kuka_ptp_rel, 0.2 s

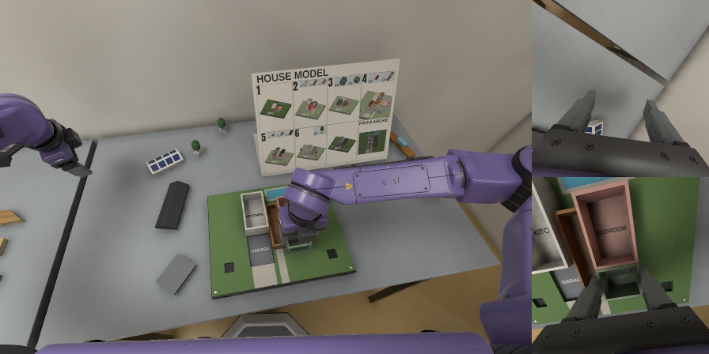R joints 90 40 76 128 53 95 52, 346 -85 862, 0 0 -100, 14 -99 0, 59. L joints 139 71 30 98 -74 -72 -17, 545 483 933, 31 16 -94, 81 46 35, 76. Torso joints 728. Base. Head -1 55. Camera 122 -2 1434, 57 -1 -82, -3 -100 0

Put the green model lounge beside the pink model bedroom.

R: PTP_REL {A1 -0.02, A2 0.20, A3 -0.12, A4 0.05, A5 -0.01, A6 -0.22, A7 -0.43}
R: GRIP(74.2)
